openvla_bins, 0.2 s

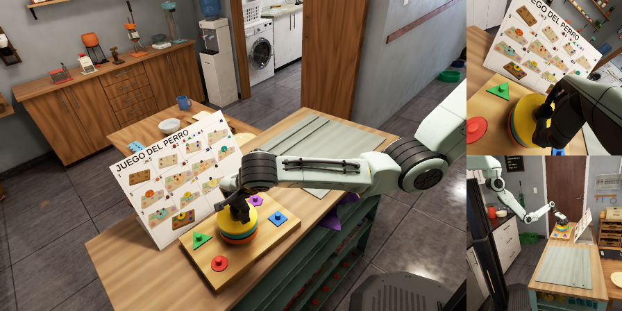R 11 162 754, 14 79 59, -45 -48 75, 21, tips 23 28 129, 23 82 130, 8 54 76, -13 52 68. Base. Camera 1590, -13 -79 -59

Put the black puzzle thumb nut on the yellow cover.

128 128 128 121 82 93 52 128 128 128 128 128 128 128 128 128 128 128 128 128 128 128
